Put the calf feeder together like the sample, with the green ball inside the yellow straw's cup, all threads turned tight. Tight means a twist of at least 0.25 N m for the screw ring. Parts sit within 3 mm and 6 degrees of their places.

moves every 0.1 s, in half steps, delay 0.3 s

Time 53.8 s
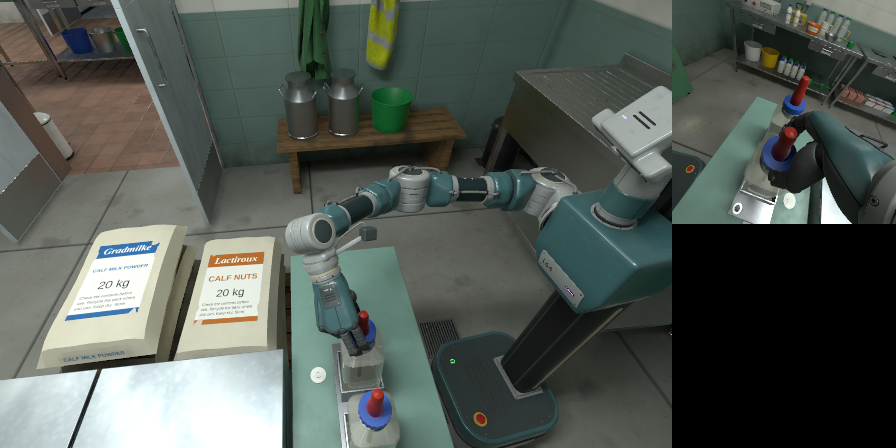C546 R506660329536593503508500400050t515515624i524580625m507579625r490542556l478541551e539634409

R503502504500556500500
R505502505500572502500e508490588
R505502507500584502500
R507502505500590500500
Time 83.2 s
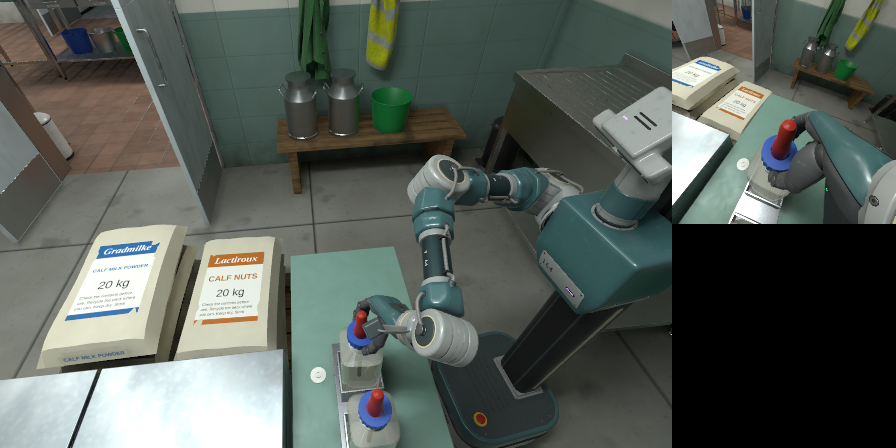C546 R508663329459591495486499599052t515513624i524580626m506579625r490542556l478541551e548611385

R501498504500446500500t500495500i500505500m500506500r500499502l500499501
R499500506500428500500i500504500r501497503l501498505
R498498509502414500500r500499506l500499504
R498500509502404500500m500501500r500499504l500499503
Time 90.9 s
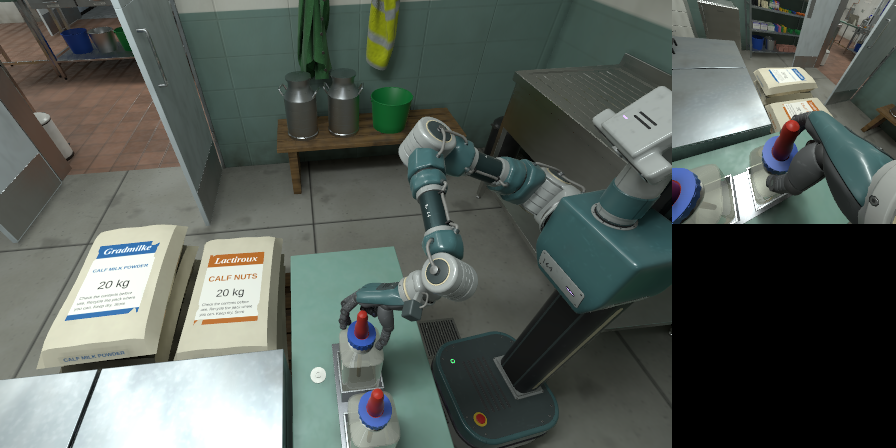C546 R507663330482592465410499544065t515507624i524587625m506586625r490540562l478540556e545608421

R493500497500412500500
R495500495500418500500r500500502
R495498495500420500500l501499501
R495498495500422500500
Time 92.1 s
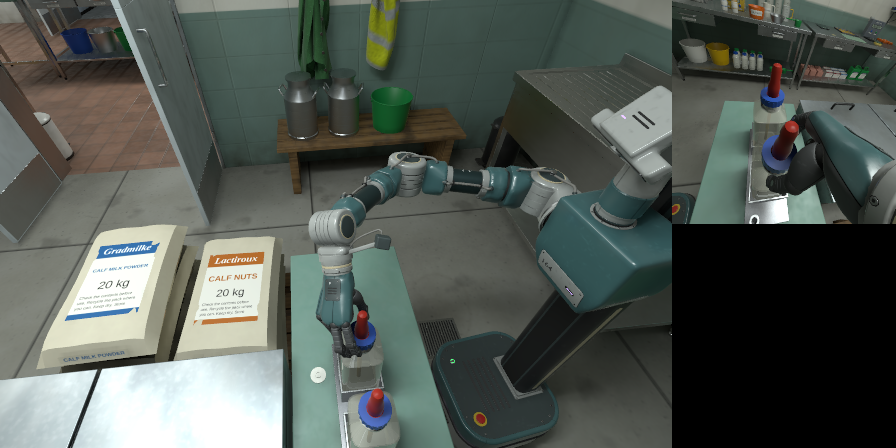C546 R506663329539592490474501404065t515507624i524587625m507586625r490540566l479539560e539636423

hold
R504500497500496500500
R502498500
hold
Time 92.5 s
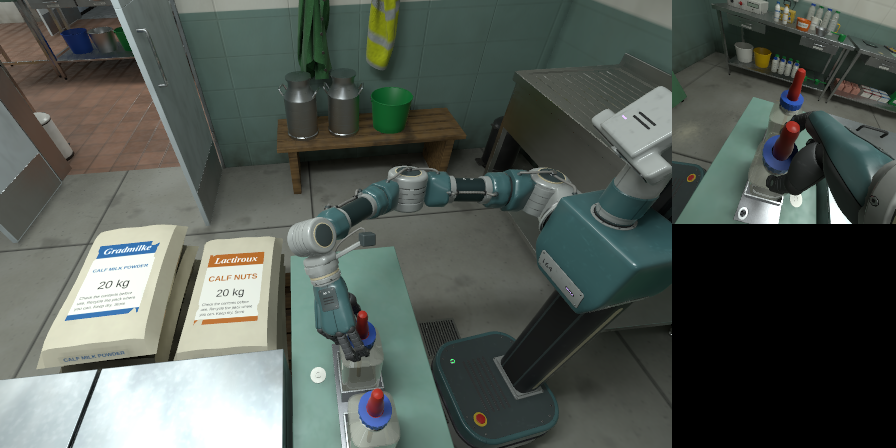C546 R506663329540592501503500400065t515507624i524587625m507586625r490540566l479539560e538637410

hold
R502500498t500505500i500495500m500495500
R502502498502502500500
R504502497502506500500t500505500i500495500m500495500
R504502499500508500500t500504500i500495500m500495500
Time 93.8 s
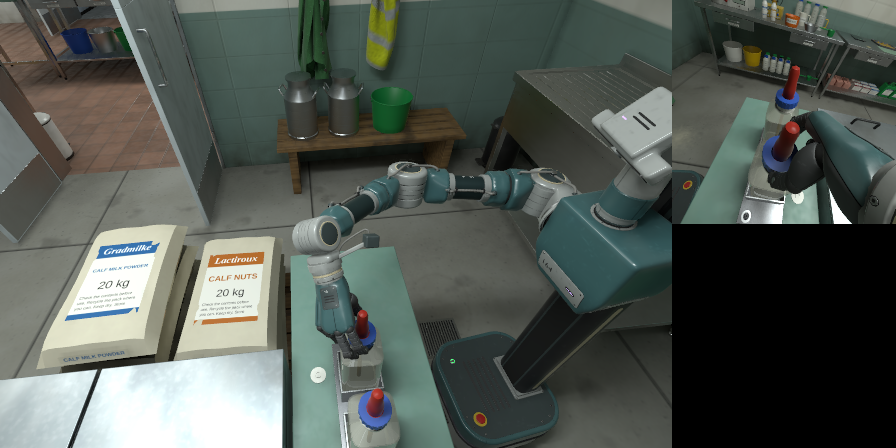C546 R506664329540591494485501401051t515514624i524579625m507579625r490540565l479539559e539637420

R509498502498586500500r500500497l500500498
R508500500498584500500r500500497l500500498
R508500500498582500500
R508500500500582500500r499501497l500501498e505468495
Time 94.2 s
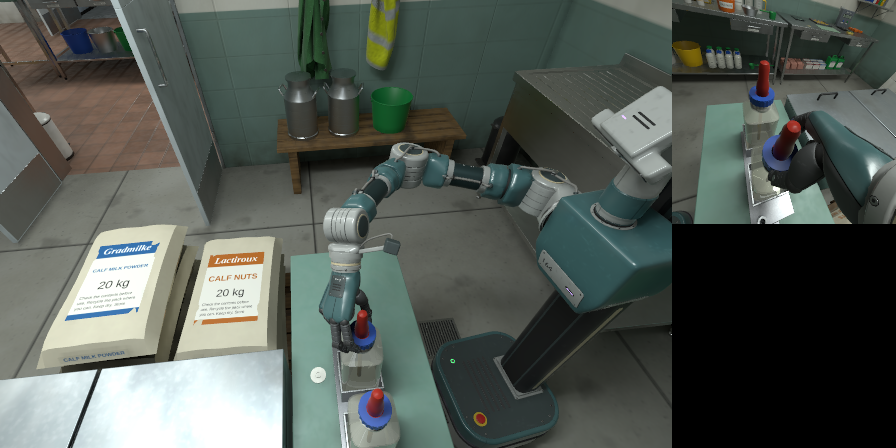C546 R506664330533592478443501418049t515515624i524579625m506579625r491540562l479540556e542631433

R508498499500584500500e492506477
R508498499500586500500e486510456
R507498497498588500500t504529494r500501499l500501498
R507498497500582502500
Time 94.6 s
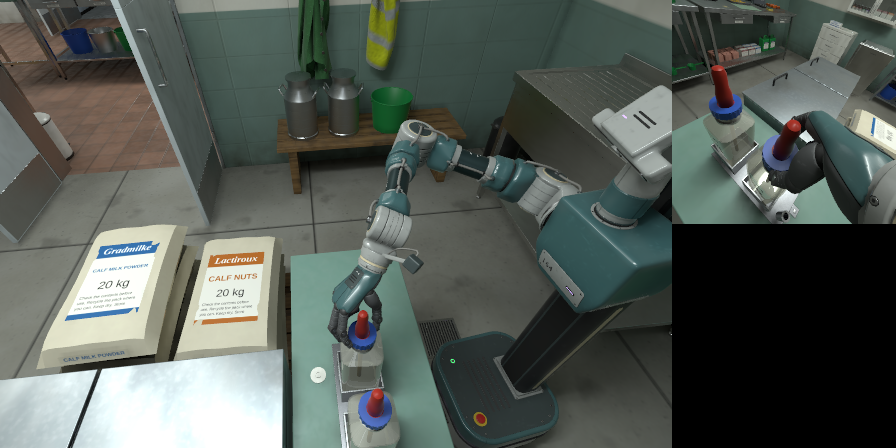C546 R507664330513592463405500468049t514515624i524579625m506579625r490540558l479540553e544622436

R507498497500570502500t508529494m500484496r500501499
R506498499500554502500t512528494r500501499l500501499
R504500499500542502500t515528494m499482495
R504500499500528502500t518528495r500502499
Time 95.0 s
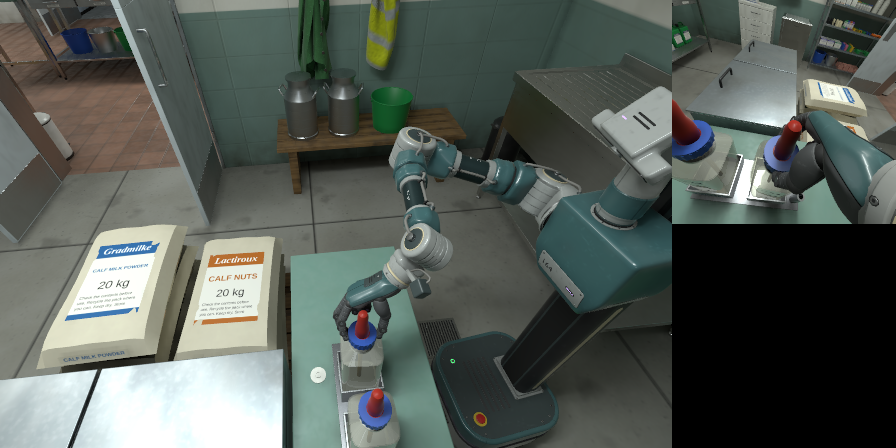C546 R507664329493592461402500517049t508516624i524579625m506580625r490541557l478541551e542621427

R504500499500516502500
R502500500t520528494i496484497
hold
Rt521529494
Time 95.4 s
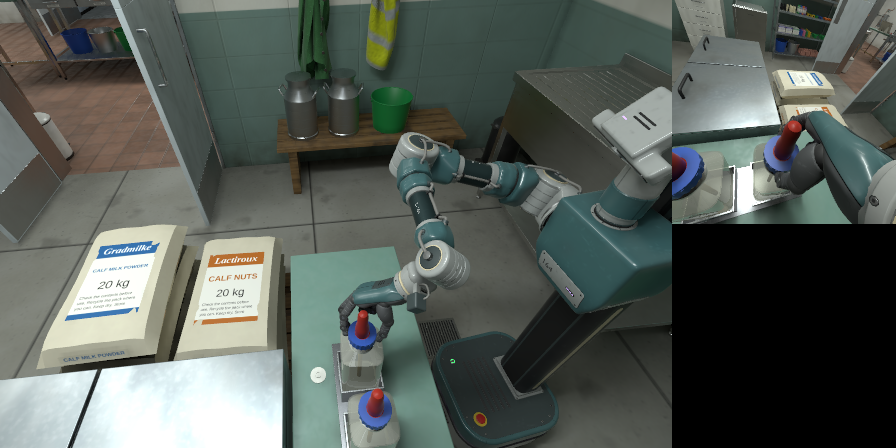C546 R507663329483592464410500544048t505516623i526578625m507580626r490542556l478542551e541619419

hold
Rt522529493m498482495
hold
R500500498
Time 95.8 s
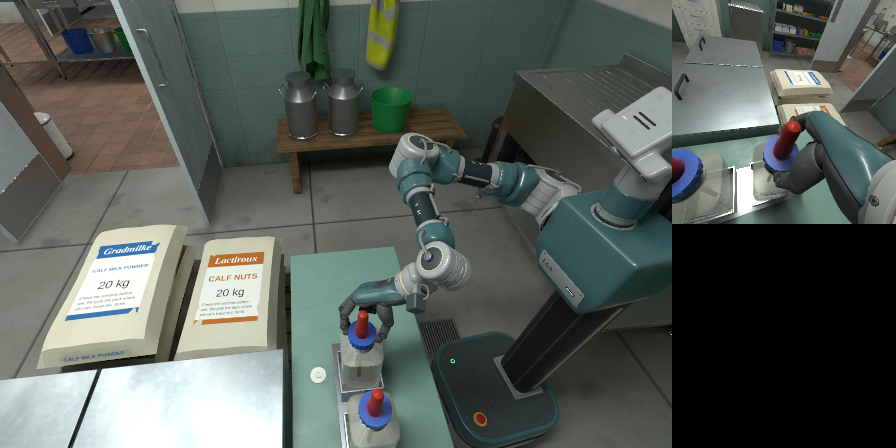C546 R507663329482592464411500545048t507516623i526578625m507580626r490543556l478542551e541619418

hold
hold
R500500498500504502500t512517498i497491499m499491498
R500500498500500500500t501502500i500499500m500499500
Rt500499500i500501500m500501500
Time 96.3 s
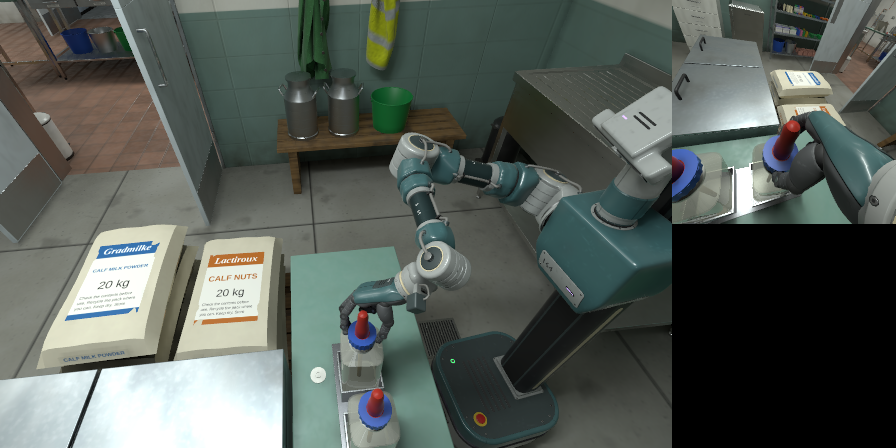C546 R507663330482592464410500545049t509515624i525578625m507579626r490543556l478542551e541619418

Rt500499500i500502500m500502500
Rt501499500i500503500m500503500
R504498499t502499500i500503500m500503500
R505484505t504493501i500507500m500507500r500499502l500499501e504484501
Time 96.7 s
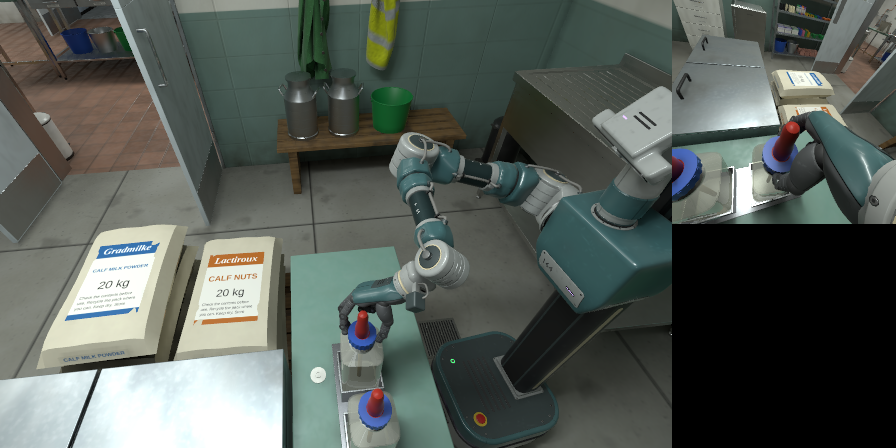C546 R507663330483592464410500544052t507512623i526579625m507580626r490543556l478542551e541620419

R508468511t507487501i499512500m500511500r500498506l501498505
R514450518500500502500t506489501i499509500m500509500r500498504l500498504
R519440527496500503500t504495500i499505500m500505499r500497504l501498506
R524434542487498507500m500501499r500498504
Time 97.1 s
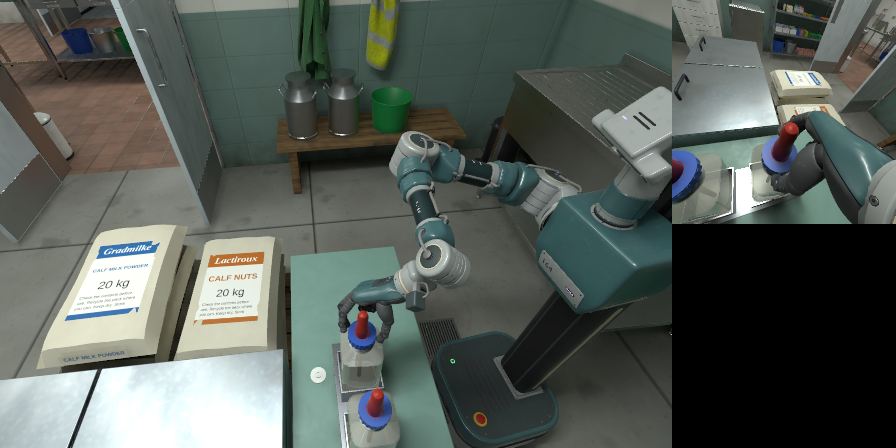C546 R507661331482592464411500545066t511506624i525587626m507587626r490542558l478541552e542617420

R527436558478496510500t501502500i499500500l501499504
R531444567472496513500
R531450567472496513500r500500502e532508606
R530460560476496513500
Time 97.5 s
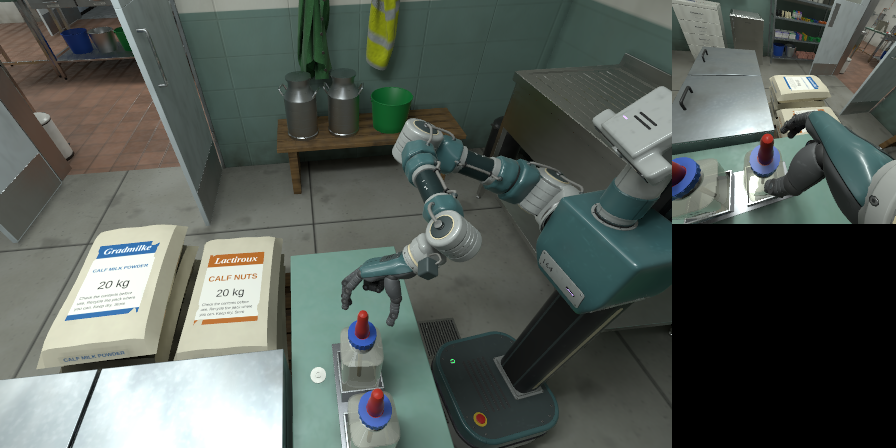C546 R511650337480589459410500544076t515501624i524592626m507592625r490539563l479539557e544614426

R526466550479498510500r500501501
R521474537489498504500r500501501
R515480524
R508488511500500500500
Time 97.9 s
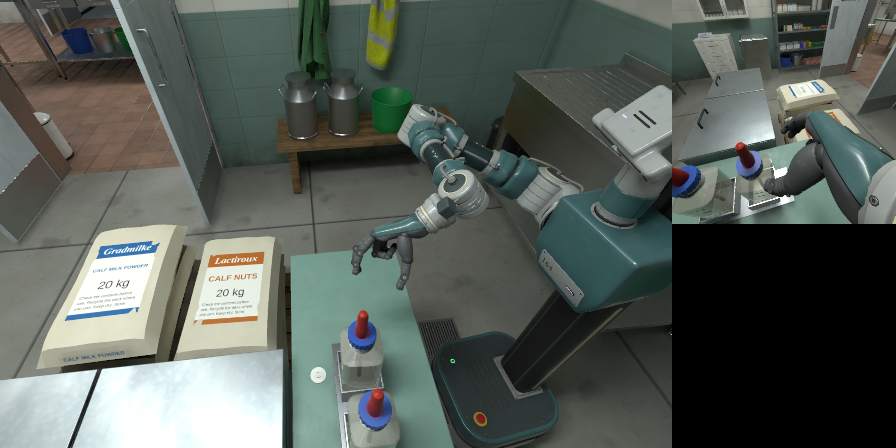C546 R516640350473578443409499542075t515502624i524592626m507592625r490539565l479539559e550615446

hold
hold
hold
hold
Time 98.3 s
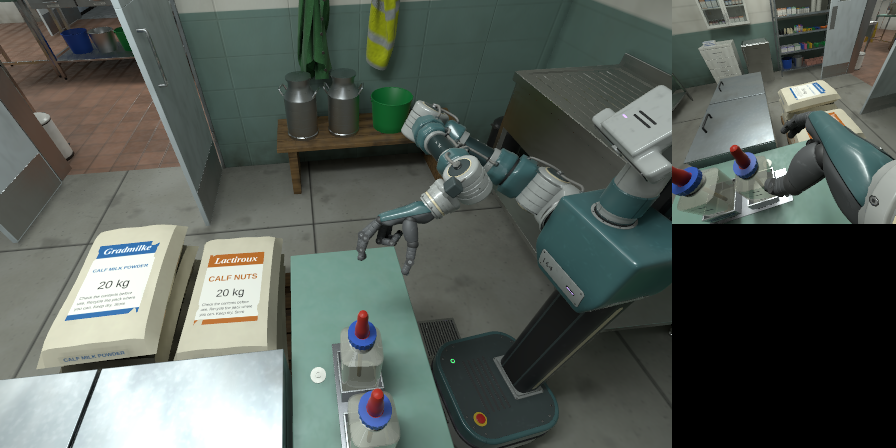C546 R518636354472575440409500541075t515502624i524592626m507592625r490540566l479539559e554616454

hold
hold
hold
hold
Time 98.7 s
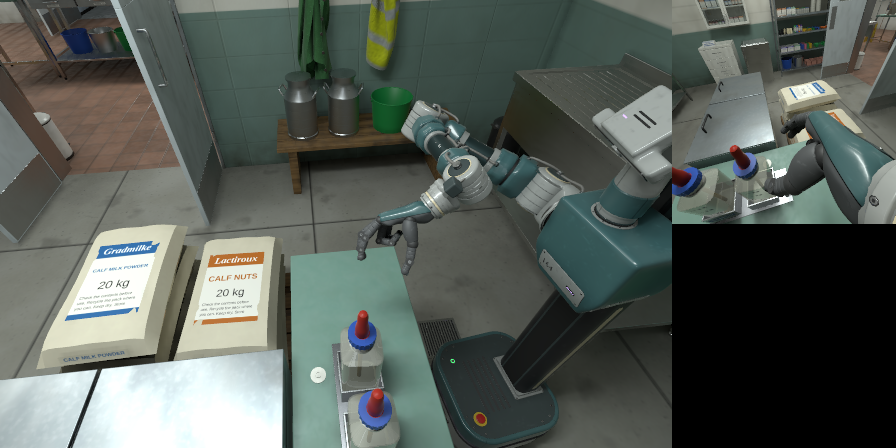C546 R518636354472575440409500542075t515502624i524592626m507592625r490540566l479539559e554616454

hold
hold
hold
hold
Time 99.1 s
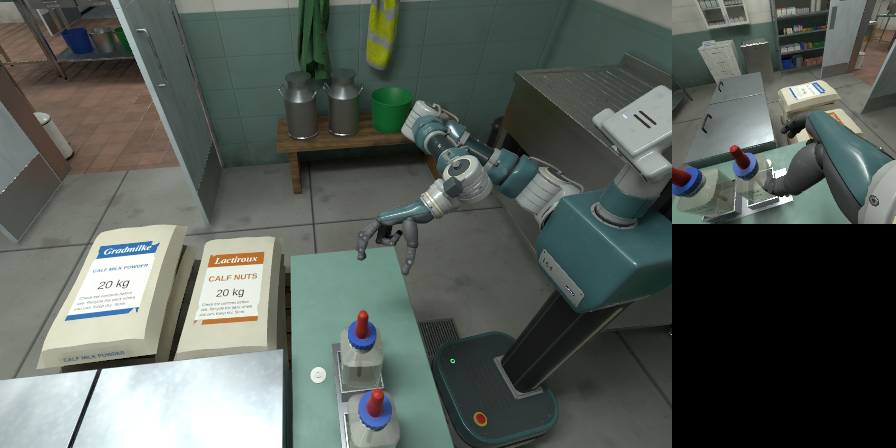C546 R518636354472575440409500542075t515502624i524592626m507592625r490540566l479539559e554616454

done
